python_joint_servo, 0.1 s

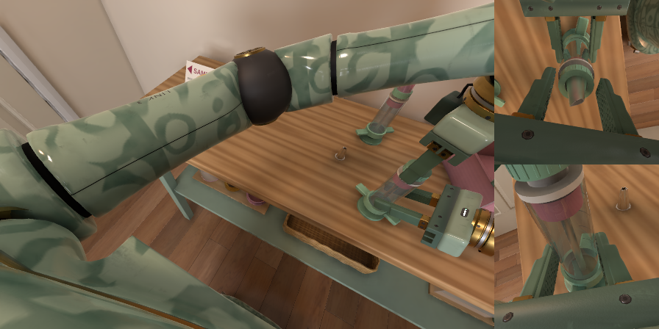R joints 85 65 -98 117 -41 22 -85, 478 -120 63, 24 89 -38, 97 -26 -1, 41. L joints 97 -15 -66 68 133 -146 -162, 477 -120 162, 0 1 -100, -87 49 0, 46. Torso joints 232. Base. Head 29 54. Camera 177 35 435, 51 28 -81, 48 -88 0
right.servo_j([1.489, 1.133, -1.712, 2.033, -0.707, 0.393, -1.491])
right.gripper.move(0.041)
left.servo_j([1.697, -0.253, -1.150, 1.186, 2.323, -2.553, -2.826])
left.gripper.move(0.046)
torso.move(0.232)
base.move(0.000, 0.000, 0.000)
head.move(0.499, 0.948)

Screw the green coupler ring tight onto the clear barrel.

right.gripper.move(0.031)
left.servo_j([1.735, -0.238, -1.202, 1.195, 2.314, -2.466, -2.633])
base.move(0.000, 0.000, 0.001)
head.move(0.497, 0.947)
